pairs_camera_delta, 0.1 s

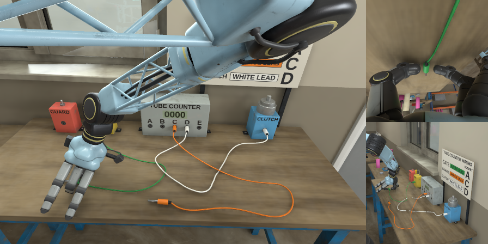R -334 185 673, -46 79 39, 3 46 -89, 28, tips 0 -27 158, 30 125 157, 0 25 160, -30 125 157. Base. Camera 1342, 4 -84 -54

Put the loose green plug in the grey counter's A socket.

position x=+0 y=+3 z=+2 rotation rx=+0.1 ry=+0.1 rz=-0.1 grip=+1 thumb thumb_x=+0 thumb_y=+0 thumb_z=+0 middle middle_x=+0 middle_y=+0 middle_z=+0 ring ring_x=+0 ring_y=+0 ring_z=+0 | base forward=+0 left=+0 turn_left=+0.0
